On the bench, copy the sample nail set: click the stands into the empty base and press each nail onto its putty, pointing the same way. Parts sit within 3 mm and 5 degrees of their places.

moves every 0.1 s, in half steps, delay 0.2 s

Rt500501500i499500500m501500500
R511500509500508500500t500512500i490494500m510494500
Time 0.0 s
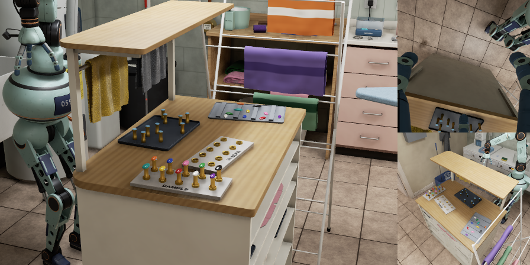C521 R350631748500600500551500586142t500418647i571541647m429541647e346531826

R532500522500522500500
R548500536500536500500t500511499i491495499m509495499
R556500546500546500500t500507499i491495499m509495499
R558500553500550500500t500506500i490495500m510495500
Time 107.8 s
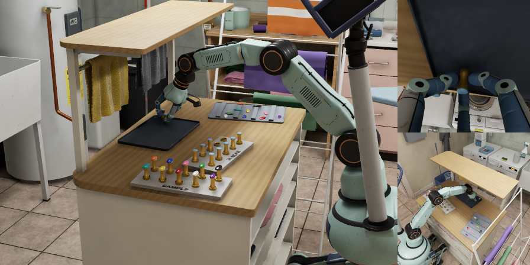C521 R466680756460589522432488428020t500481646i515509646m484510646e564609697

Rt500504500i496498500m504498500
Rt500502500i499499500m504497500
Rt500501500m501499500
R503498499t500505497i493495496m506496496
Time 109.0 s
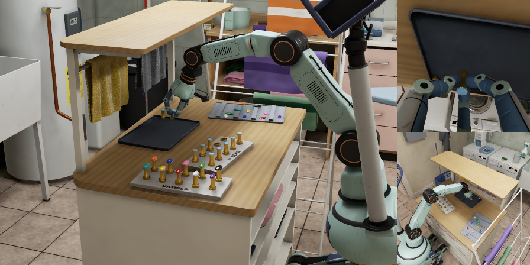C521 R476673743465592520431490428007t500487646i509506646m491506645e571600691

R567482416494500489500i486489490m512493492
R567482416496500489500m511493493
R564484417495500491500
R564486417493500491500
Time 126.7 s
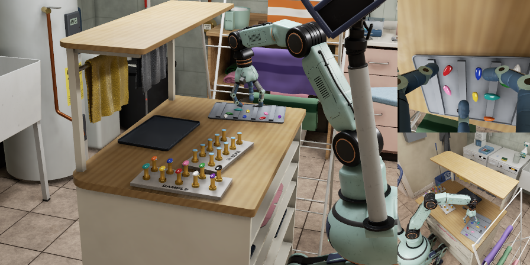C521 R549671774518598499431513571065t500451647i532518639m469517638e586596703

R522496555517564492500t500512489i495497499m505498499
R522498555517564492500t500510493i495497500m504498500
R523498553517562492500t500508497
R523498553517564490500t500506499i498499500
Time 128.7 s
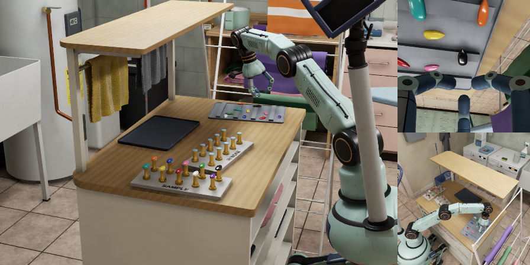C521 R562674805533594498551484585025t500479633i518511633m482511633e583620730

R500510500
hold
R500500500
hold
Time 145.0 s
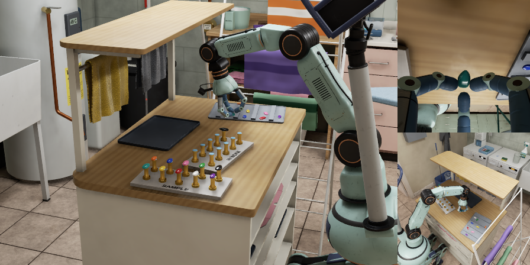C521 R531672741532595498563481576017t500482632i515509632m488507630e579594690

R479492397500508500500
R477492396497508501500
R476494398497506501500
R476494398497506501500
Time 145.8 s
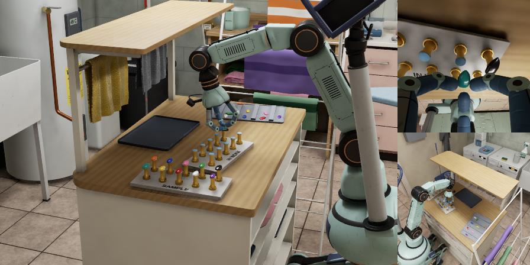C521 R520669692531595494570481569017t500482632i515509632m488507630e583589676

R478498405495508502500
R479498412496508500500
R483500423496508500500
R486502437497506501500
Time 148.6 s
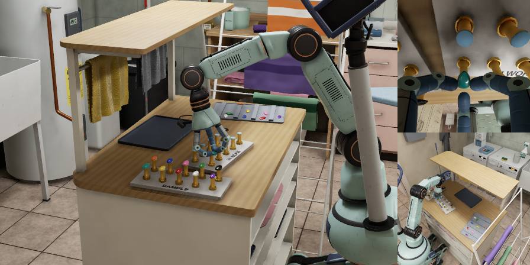C521 R512675653529595485582484556018t500482632i516509632m488508630e577591668

Rm496502501
R500494500m497501501
R500486500m498501501
R501478498m499500501
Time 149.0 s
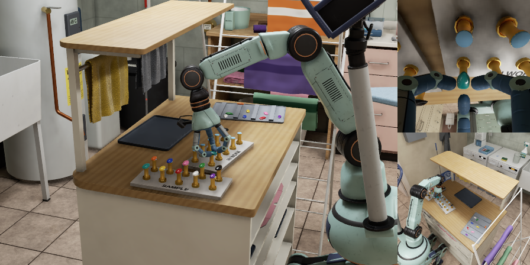C521 R512675653529595485582484556024t500479632i518510632m484510631e577591668

R501478498
R500486500
hold
hold
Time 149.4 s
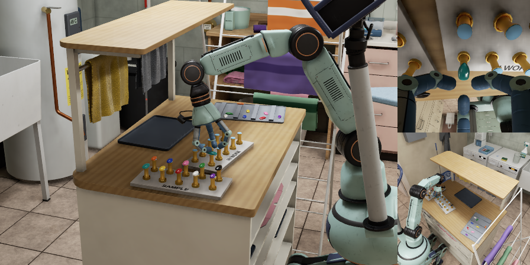C521 R512671653529595485582484556025t500479632i518510632m482510632e578590668

hold
R497500503507500509500t500511500i491495500m509495500
R492502503513500521500t500502500i498499499m502499499
R492502503515500526500t500503500i497498500m503498500
R491504505515500526500t500503500i496498500m504498500
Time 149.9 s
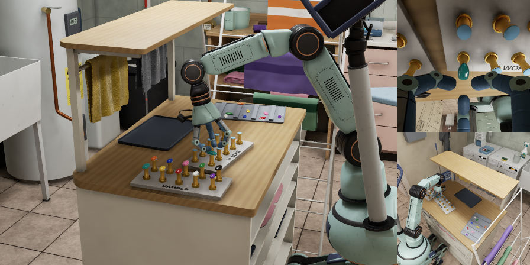C521 R512671654526596487582485555022t500481632i517510632m483509632e579590668

R495508502511500516500t500503501i497498501m503498501
R498512499t500504500i496498500m504498500
R499514502t500500499i499499499m501500499
R499512502t500503498i496498497m504498497
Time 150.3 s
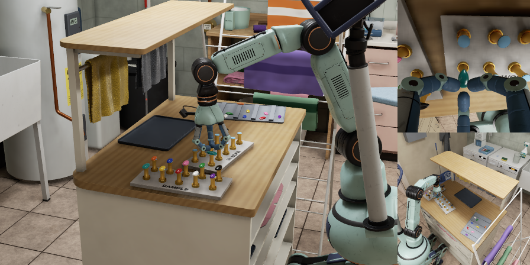C521 R510672654510599496584494554011t500486632i512507633m488507632e586586668

R500510500t500500499i499499499m501499499
R500510500t500502499i497498498m503498498
R502508501t500503498i495497497m505497497
Rt500504499
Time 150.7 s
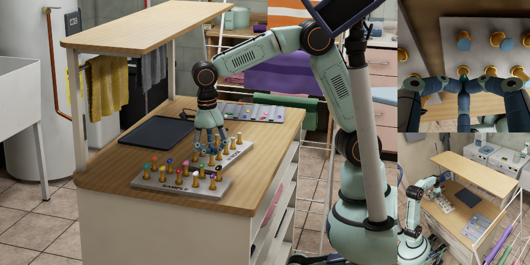C521 R510675654510599497584494554005t500489631i509505631m491505631e585586668

hold
hold
R500498500t500501501i498499500m502499499
R500492500t500496502i503502501m497502501
R500482500t500491503i509505503m492505503
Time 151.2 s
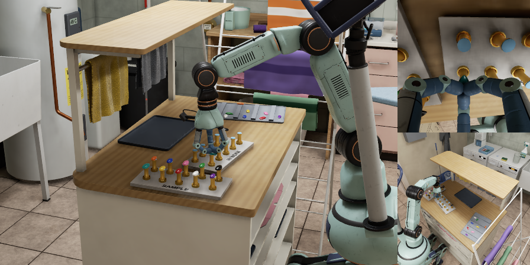C521 R510675655509600497584494554000t500491629i507504629m493504630e585586668

R501476503499498502500t500490503i510506503m490506503
R503478523499490502500t500493501
R507482544498478504500
R507490553498458506500i502501500m498501500
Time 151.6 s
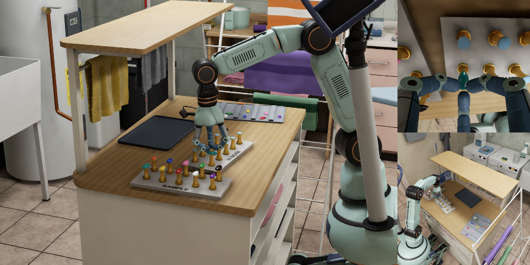C521 R510672655509600497583494555014t500484632i513507632m487507632e586586668

R508496556497440507500
R510498563498432510500
R510498572500430511500
R511500576500432509500
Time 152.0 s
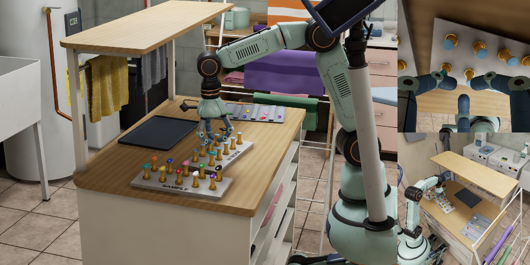C521 R511669666506600497564499577023t500480632i517510633m483510633e591584670

R511502581502432510500
R512502588502432510500
R516504594505430509500
R515506596507430509500
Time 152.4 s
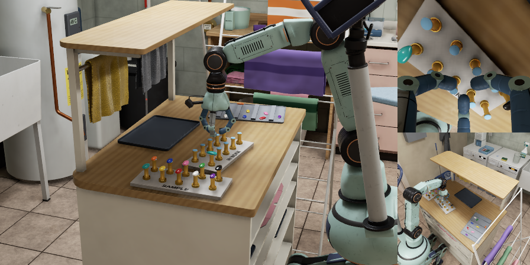C521 R513669682499600498517502599023t500480632i517510632m483510633e596582672

R514506600507430509500
R513506601508432508500
R515508602510432507500
R515508602510432507500
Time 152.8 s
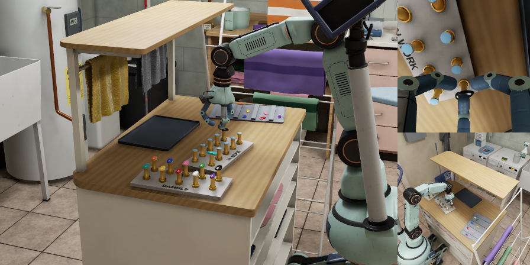C521 R516670701493600499471499596023t500480632i517510632m483510633e597582674

R516508605512430507500
R514510604512432507500
R515512602514432508500
R515512600515432506500
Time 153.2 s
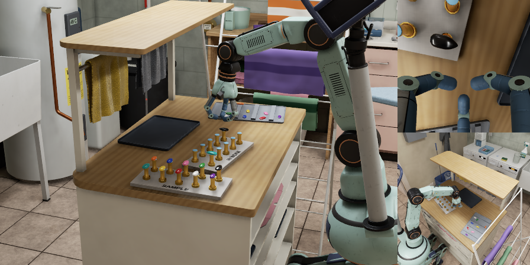C521 R519672727486599501423489563023t500480632i517510632m483510633e594584678

R514510598517432507500
R513512595517430507500
R513512591519430506500
R514512584519432506500
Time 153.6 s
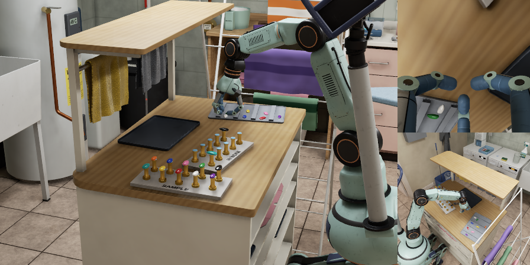C521 R522674749480598502403480516023t500480632i517510632m483510633e590587687

R512512579521434507500
R511512575522434505500
R511512566522434505500
R508512558522440505500
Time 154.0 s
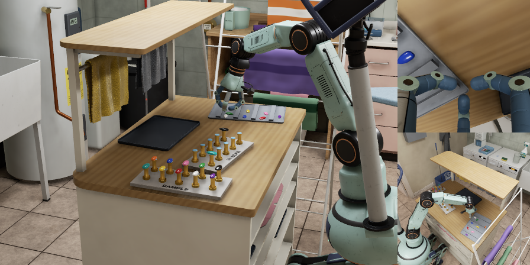C521 R524677768474596503410477464023t500480632i517510632m483510633e588592698

R508510551520450504500
R507512540512472503500
R504512532504490502500
R501508518
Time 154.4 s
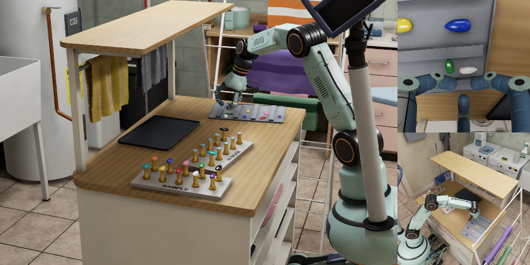C521 R526679782468595505436483425023t500480632i517510632m483510633e587597706

hold
hold
hold
R497512501
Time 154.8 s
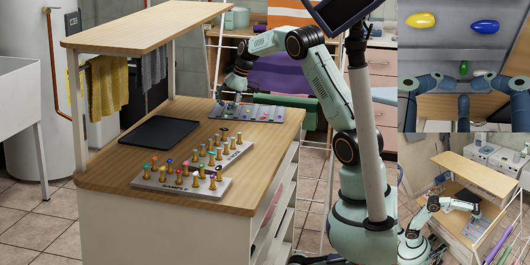C521 R526681786467594505440483422023t500480632i517510632m483510633e586599709

R497522501
R497524501
R497522501
R498518499
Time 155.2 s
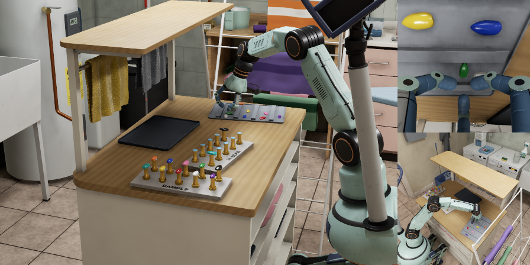C521 R526683786467594505439483422023t500480632i517510632m483510633e586600710

R500512500
hold
R500502500
hold
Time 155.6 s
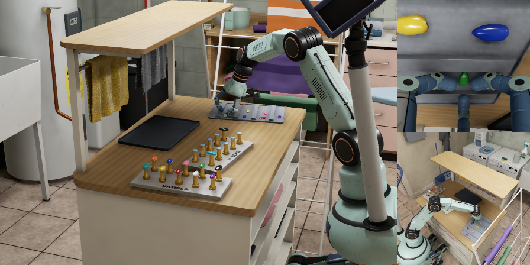C521 R526687786467594505439483422023t500481632i517510632m483510633e585601711

Rt500499501
Rt500505501i496498501m505497500
hold
Ri496498500
Rt500499500i500499500m501499499
Rt500501498i497497497m503498497
hold
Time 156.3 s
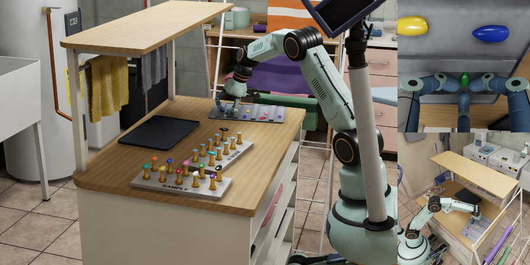C521 R526687786468594505439484422015t500485633i514509633m487508633e585601711

Rt500503499
hold
hold
Rt500502499
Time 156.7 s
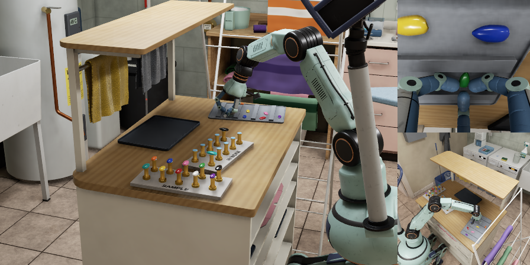C521 R526687786468594505439483422013t500484632i513509632m489506630e585601711

hold
R500496500
R500492500
R500486500i498496499m500500501
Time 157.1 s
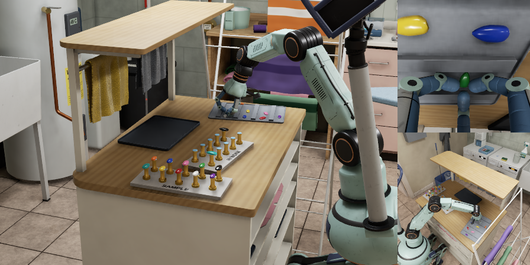C521 R526687786468594505439483422013t500485632i513509632m490506630e585601711

R499480497i499496499
R498474484498506499500
R496472470494516498500
R494476463487536494500
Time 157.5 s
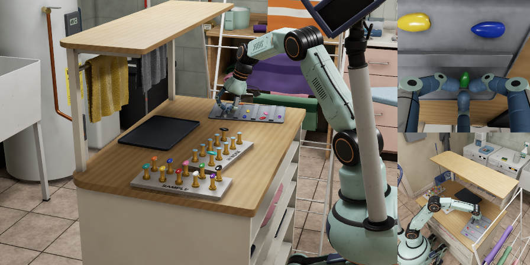C521 R526684786467594505439483422013t500485632i513509633m490506631e586600710

R495482461480554491500
R494484458478562490500
R494484454479564489500
R494484449481564489500
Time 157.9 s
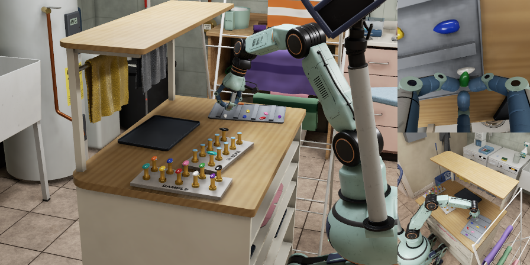C521 R525679778472596504421480442013t500484633i513509633m490506631e586596704

R493486447483564488500i498496498
R492486442484564487500m501500499
R491486440486564487500
R493488436488566488500
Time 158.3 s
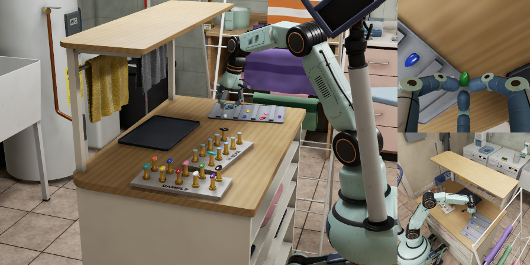C521 R524676767482598502402482490013t500484633i513509633m490506631e586594699

R494488434490566489500i497496498
R491490431490568487500
R490490432491566485500
R491490431494566484500
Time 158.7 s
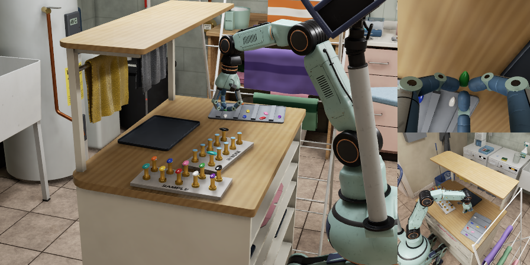C521 R523673753491600499408492539013t500484633i514508633m490506630e586591692

R492490429496568485500
R492494429496566485500
R491494431497566486500
R492494433500566485500
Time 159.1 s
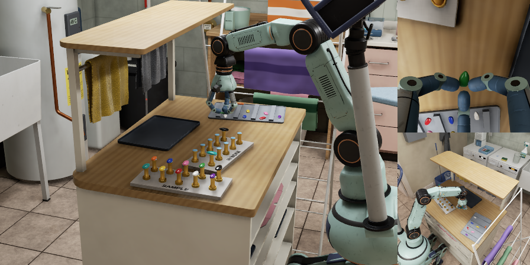C521 R521671738501600497439503579013t500484633i513508633m490506630e586589687

R492494433501568483500
R491496435503568482500
R492498438505566483500
R493498440505566483500
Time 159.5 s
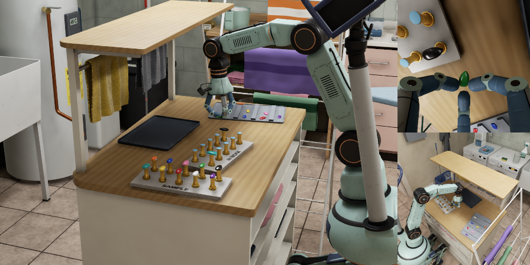C521 R520670722511599494485508599013t500484633i513508633m490506630e585589683

R493498445508566482500
R494498449511564481500
R494498454511564481500
R494500458512564481500
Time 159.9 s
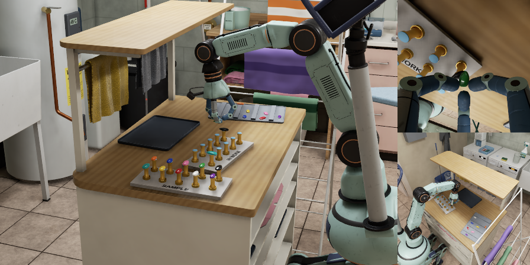C521 R518669709520597491536501593013t500484633i513508633m490506630e583589680

R494502463512558481500
R495502465507536488500
R496502468
R500502480i499497498m499500501
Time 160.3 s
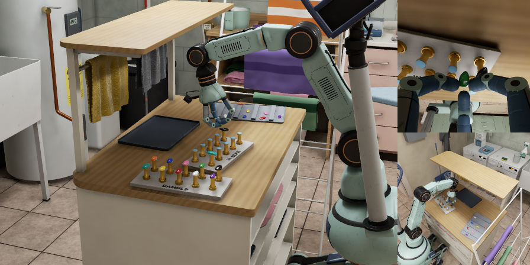C521 R518669699529595488573485567013t500484633i513508633m490506630e579591679

hold
hold
hold
R498510499500502500500
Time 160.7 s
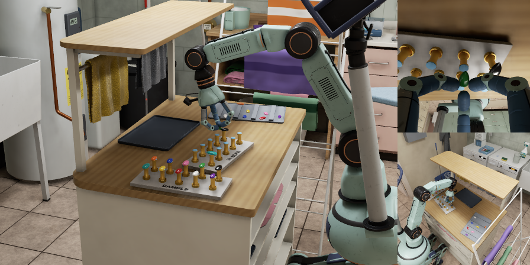C521 R517669695531594488576483563013t500484633i514508633m490506631e579591678

R498520499500504500500
R498522499
R500516500499502502500
R500512500
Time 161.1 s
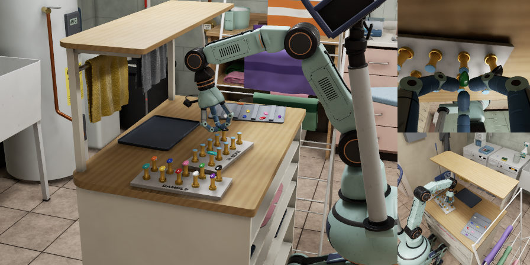C521 R517671695530594487577484562013t500484633i514508633m490506631e578591679

R500510500
R498508499
R500506500
R500504500
